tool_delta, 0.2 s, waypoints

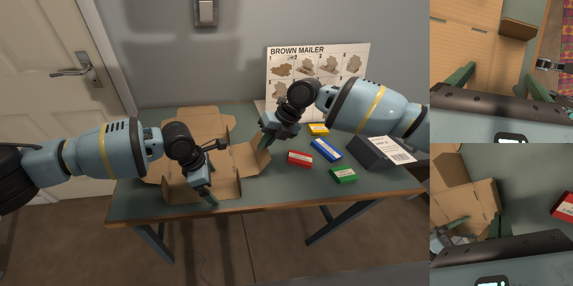R 158 437 393, -34 94 -4, 93 34 10, 2. L -6 484 279, 38 92 -1, 9 -5 -99, 109. Base. Head -6 47. Camera 505, 0 73 68, 100 0 0

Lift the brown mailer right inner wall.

R505436470453501500498 L498501506497500500501 B500499500
